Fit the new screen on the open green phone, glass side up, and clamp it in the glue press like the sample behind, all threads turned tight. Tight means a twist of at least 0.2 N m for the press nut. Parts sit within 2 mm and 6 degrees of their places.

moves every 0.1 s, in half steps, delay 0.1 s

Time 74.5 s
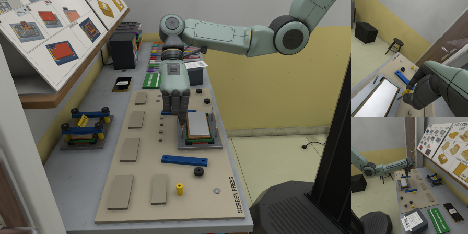C530 R503605422500600493501493400002t519540648i521570650m508554578r487551569e583556454

R502532501
R500534500
R500532500
R500524500
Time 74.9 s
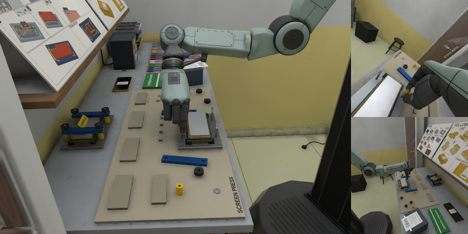C530 R503612422501600493501493400002t519540648i521570650m508554578r487551569e583556454

R500518500
R500512500
R500506500
hold
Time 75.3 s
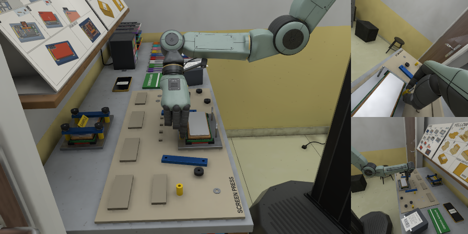C530 R503616422500600493501493400002t519540648i521570650m508554578r487551569e583556454

hold
Rt501505499i501495499
Rt500502500i500498500
Rt500499500i500501500
hold
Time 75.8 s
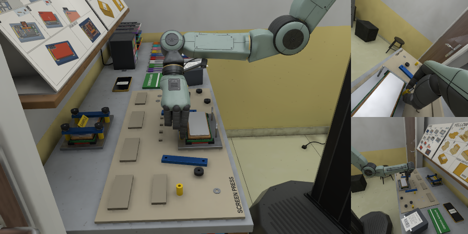C530 R503616422500600493501493400003t519540649i521571651m508554578r487551569e583556454

Rt500499500
Rt500499500i500501500
Rt500497500i499503500
Rt500493500i499508500m500500502r500499503
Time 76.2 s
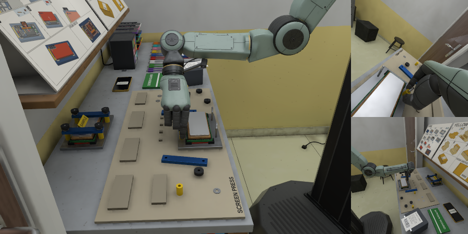C530 R503616422500600493501493400006t519538649i521572651m508554578r487551569e583556454

Rr500498506
Rt500497500m500497506r500499506
Rm500499505r500499506
Rm500500503r500499505
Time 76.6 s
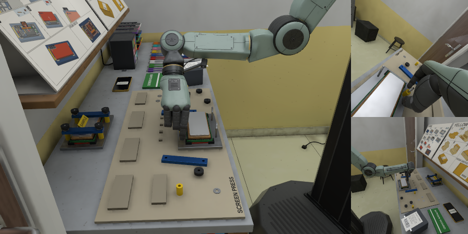C530 R503616422500600493501493400014t519533649i520580651m508552582r487550575e583556454

Rm500500503
Rm499500503
hold
Rm500500503
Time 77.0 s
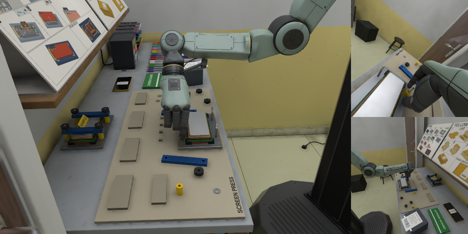C530 R503616422500600493501493400014t519533649i520580651m508552586r487548579e583556454

Rm500500503
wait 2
R500482500m500501501
R499460502
R499438510
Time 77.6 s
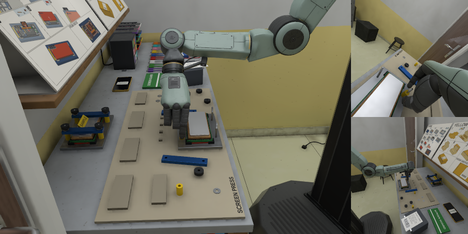C530 R503612422500600493501493400014t519533649i520580651m508552590r487548579e583556454

R497428524500504500500
R492436552500514500500
R488456578501524498500
R486486592501530498500
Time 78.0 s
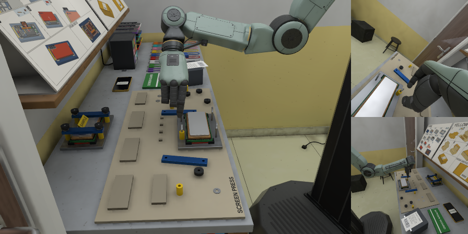C530 R501599430499600493494493400014t519533649i520580651m508553590r487548579e583556457

R487510596501534498500
R488522593501534498500
R487526590502534501500
R486530592504534501500
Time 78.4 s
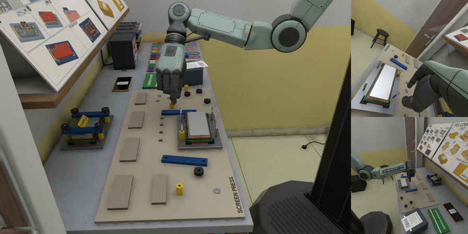C530 R498602454499600493465493406014t519533649i520580651m508553590r487548579e587557465

R486530592502532501500
R486530584502528501500
R488530572502524501500
R492526552502516501500
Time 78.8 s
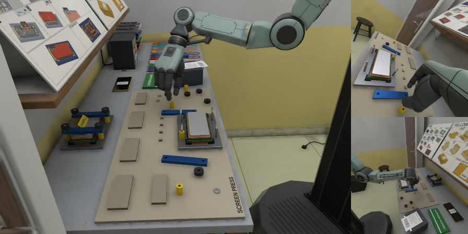C530 R495608471498600494447494415014t519533649i520580651m508553590r487548579e588557470

R494520532504508501500
R498512514504504501500
hold
R500500500500500500500
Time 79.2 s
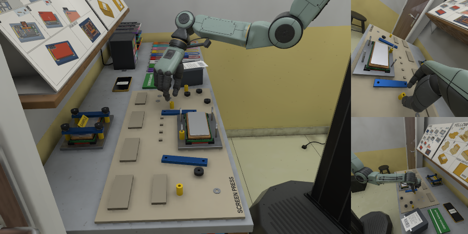C530 R494612477497600496442495419014t519533649i520580651m508553590r487548579e588557473

hold
hold
R500510500
R501522498
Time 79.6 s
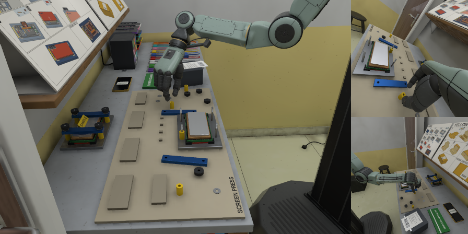C530 R494612477497600496442495419014t519533649i520580651m508553590r487548579e588556473

R501526498
R500526500
R500520500
R500512500
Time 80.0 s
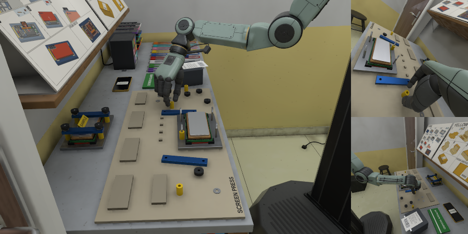C530 R494618477497600495442495419014t519533649i520580651m508553590r487548579e588556473

R500506500
hold
R500500500
hold
Rt500502500i500496500
Rt500505500i500493500
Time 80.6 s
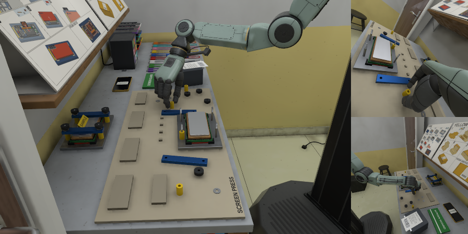C530 R494619477497600496442495419014t519533649i520579651m508553590r487548579e588556473

Rt500505500i500493500
Rt500505500i501492500
Rt500505500i501492500
Rt500504500i501492500
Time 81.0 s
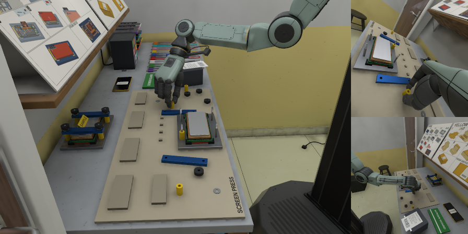C530 R494619477497600496442495419004t519539649i521571651m508553590r487548579e588556473

Rt500501500i500496499
Rt500505498i501493497m500500498r500500499
Rt501507498i501492497m500499496r500500496
Rt501510497i501491497
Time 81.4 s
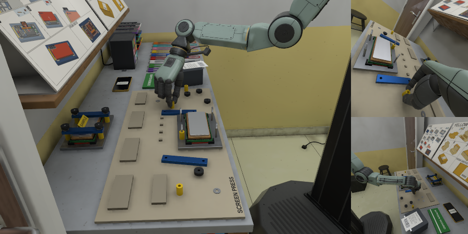C530 R494619477497600496442495419003t519539649i522568651m508553588r487548578e588556473

Rm500500496r500500496
Rt501509498m500500496r500500497
Rm500500496r500500497
R500498500m500500496r500500497
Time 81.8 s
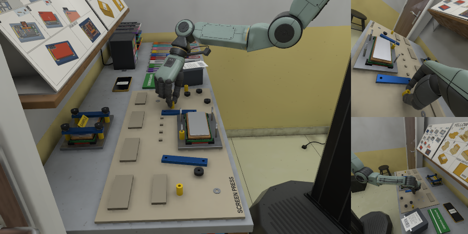C530 R494619477497600496442495419002t519539649i522568651m508552584r487549574e588556473

R501490498
R502482492500498500500m500500497r500501498
R505478478500488500500
R508474467500478500500m500501498r500501498
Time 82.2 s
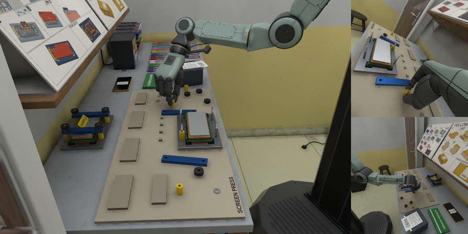C530 R495616476497600496444495418002t519539649i522568651m508552580r487549571e588556472

R511470459500470500500
R510466453500462500500m500501499r499501499
R513464445500456500500
R517462440501452498500
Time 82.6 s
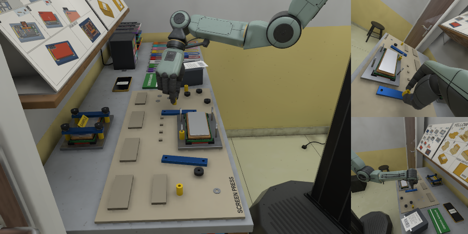C530 R497609466497600495467495406003t519539649i522568651m508554578r486550569e585555470

R515462440499452497500
R513468443498456499500
R514476448498462499500
R512484454499472497500
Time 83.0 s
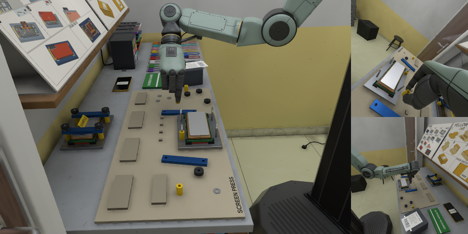C530 R501601451499600495504495400003t519539649i522568651m508554578r486550569e578552466

R508496467501484498500
R504508480
R503508490
R503504499498500499500
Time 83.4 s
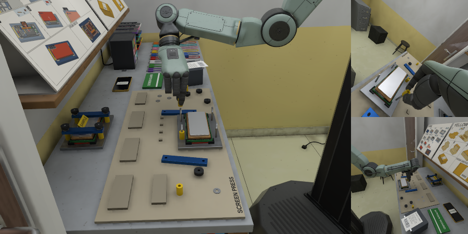C530 R502601446500600495511495401003t519539649i522568651m508554578r486550569e578552463

R500500500
hold
hold
hold
R502504501
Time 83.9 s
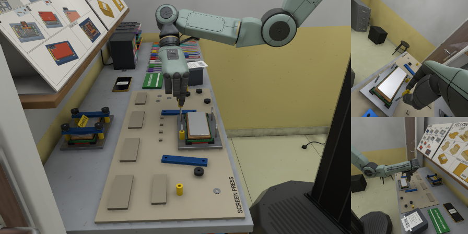C530 R502601446501600495511495401003t519539649i522568651m508554578r486550569e578552463

R502506501502500501500
R500506500
R500506500
R500506500
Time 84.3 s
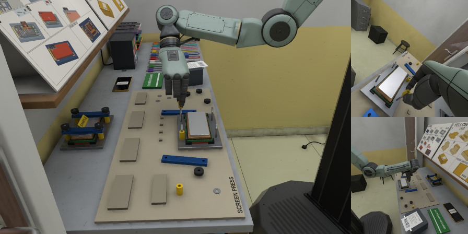C530 R502603446500600495512495401003t519539649i522568651m508554578r486550569e578552463

R500506500
R500506500
R500506500t502509498i501492498
R500504500
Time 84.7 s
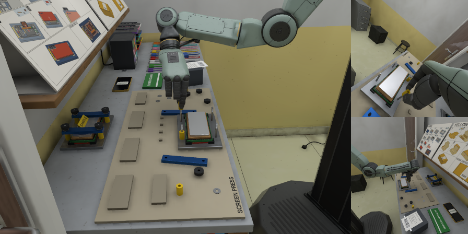C530 R502604446500600495512495401003t519539649i522568651m508554578r486550569e578552463

hold
hold
R500512500
R500524500
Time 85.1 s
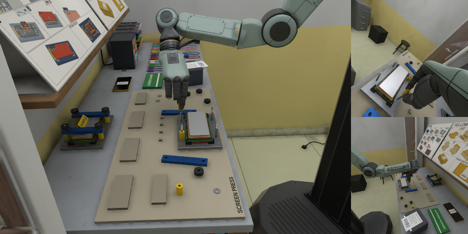C530 R502605446500600495512495401002t520540649i521569651m508554578r486550569e578552463

R500532500
R500534500
R500530500
R500526500
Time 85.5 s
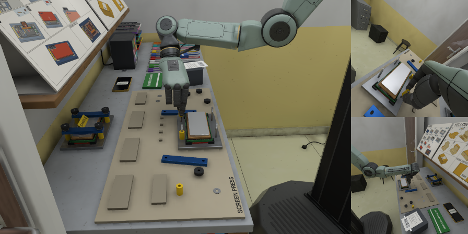C530 R502611446501600495511495401002t520540649i521569651m508554578r486550569e578552463

R500518500
R500512500
hold
hold
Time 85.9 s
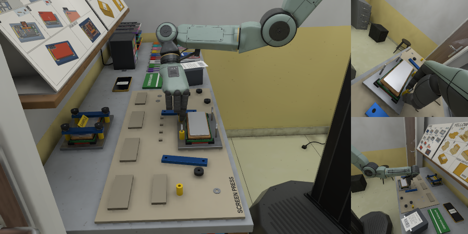C530 R502616446500600495511495401002t520540649i521569651m508554578r486550569e578552463

hold
Rt501506498i501493498
Rt500502499i500498499
Rt500499500i500501500
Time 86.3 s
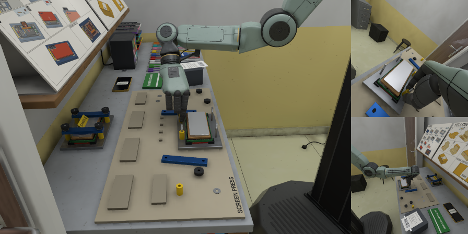C530 R502616446500600495511495401003t520540649i521569651m508554578r486550569e578552463

hold
Rt500499500i500501500
Ri500501500
Rt500497500i499503500
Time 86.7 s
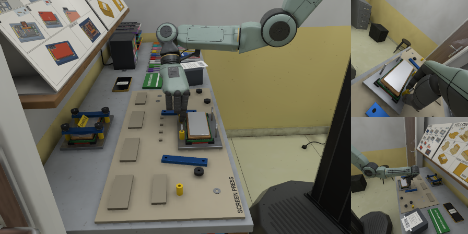C530 R502616446500600495511495401005t520538649i521570651m508554578r486550569e578552463

Rt500494500i499508499m500500502r500499503
Rt500492500i499510499m500498505r500499506
Rt500495500i499507499m500499504r501499507
Rt500499500m500497505r501499506
